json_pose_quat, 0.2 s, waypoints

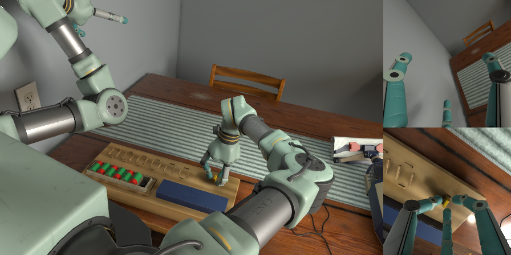R 582 -106 69, -1 8 -100, 20 -98 -8, 24, tips 0 -20 147, 17 10 147, -17 10 147. L 586 333 474, 93 20 -31, 18 -98 -10, 142, tips 0 82 147, 71 -41 147, -71 -41 147. Camera -62 -308 675, 76 36 -55, 48 -87 9
{"right": {"position": [0.582, -0.106, 0.069], "rotation": [0.039, -0.994, -0.098, 0.003], "gripper": 0.024, "thumb": [0.000, -0.020, 0.147], "index": [0.017, 0.010, 0.147], "middle": [-0.017, 0.010, 0.147]}, "left": {"position": [0.586, 0.333, 0.474], "rotation": [0.094, -0.808, -0.041, -0.580], "gripper": 0.142, "thumb": [0.000, 0.082, 0.147], "index": [0.071, -0.041, 0.147], "middle": [-0.071, -0.041, 0.147]}}

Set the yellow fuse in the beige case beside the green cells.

{"right": {"gripper": 0.017, "thumb": [0.000, -0.015, 0.147], "index": [0.012, 0.007, 0.147], "middle": [-0.013, 0.007, 0.147]}}
